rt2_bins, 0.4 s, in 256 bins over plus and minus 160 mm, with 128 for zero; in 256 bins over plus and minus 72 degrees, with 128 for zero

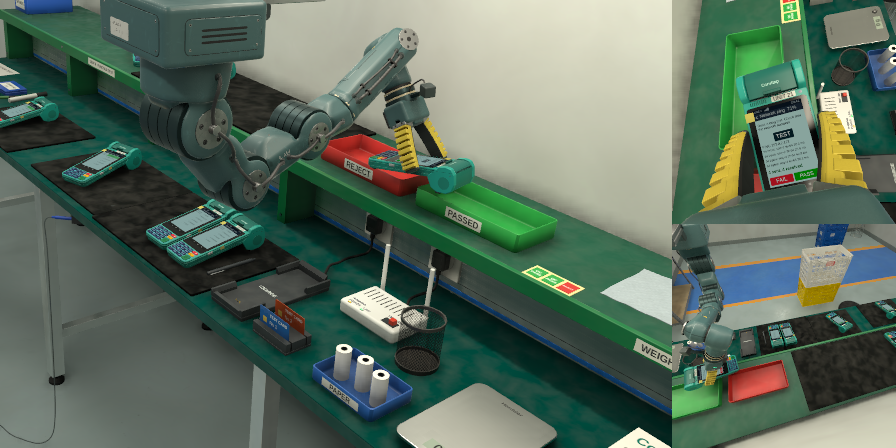R 548 -14 277, 8 -56 -82, -99 -16 1, 78. Base. Camera -619 -978 827, 63 65 -42, 74 -66 9

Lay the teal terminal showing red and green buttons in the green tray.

0 163 69 131 128 125 119 65 128 128 128
